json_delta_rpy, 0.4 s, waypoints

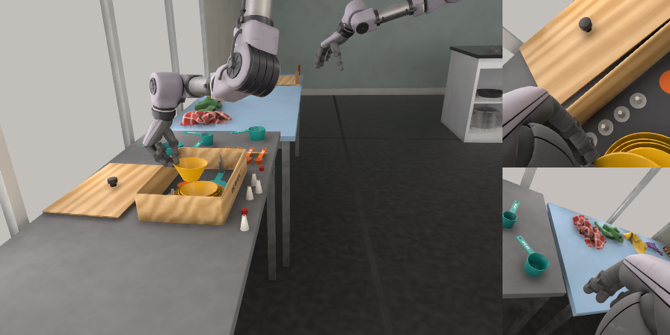R 311 -368 341, 0 0 -100, 100 0 0, 96, tips 15 -12 123, 26 105 124, 5 106 125, -16 106 122, -40 102 103. L 269 388 164, -35 -26 -90, -72 -53 44, 0, tips 15 -40 123, 21 -53 125, 5 -50 125, -12 -43 55, -28 -40 51. Base. Camera -679 898 573, 70 -60 -38, -66 -75 -4

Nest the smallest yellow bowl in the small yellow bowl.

{"right": {"position": {"x": 0.3, "y": 0.4, "z": -0.1}, "rotation": {"roll": 0.1, "pitch": 0.0, "yaw": 0.1}}, "left": {"position": {"x": 1.5, "y": -22.6, "z": -36.0}, "rotation": {"roll": 0.5, "pitch": -0.3, "yaw": 3.6}, "thumb": {"thumb_x": 3.9, "thumb_y": -27.1, "thumb_z": -13.1}, "index": {"index_x": -1.0, "index_y": 13.9, "index_z": -6.3}, "middle": {"middle_x": 0.0, "middle_y": 13.6, "middle_z": -8.2}, "ring": {"ring_x": 0.1, "ring_y": -0.1, "ring_z": -0.2}, "little": {"little_x": 0.2, "little_y": -0.1, "little_z": -0.2}}, "base": {"forward": 0.1, "left": -0.1, "turn_left": 0.0}}
